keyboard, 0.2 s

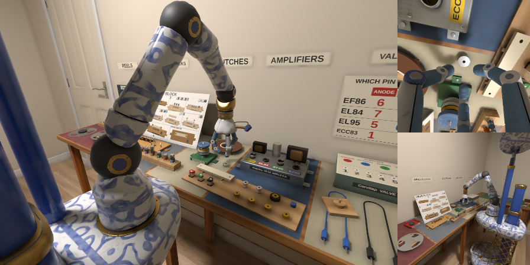R 96 369 732, 0 100 0, -81 0 -59, 36, tips 0 -26 146, 23 13 146, -22 13 146. Base. Camera 1220, -2 35 93, 100 4 0

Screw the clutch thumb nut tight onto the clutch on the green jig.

> d2 f21 s2 q3 thumb 0 -6 2 index 7 3 3 middle -8 4 3
